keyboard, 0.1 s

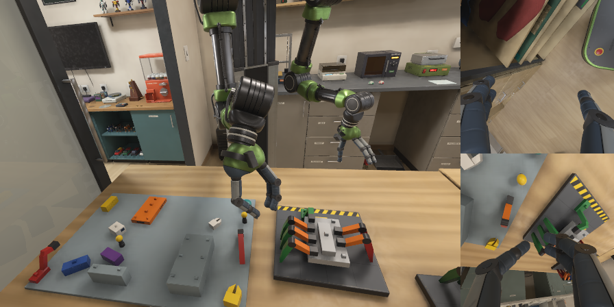R 43 345 374, 30 91 -28, 86 -14 48, 22, tips 0 -20 146, 12 18 147, -12 19 147. L 473 514 803, 19 91 -38, -40 42 81, 126, tips 0 75 145, 12 -74 147, -12 -74 147. Base. Camera 1312, -4 48 87, 100 8 0

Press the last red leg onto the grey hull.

R> a10 f3 w2 k5 e5 x1
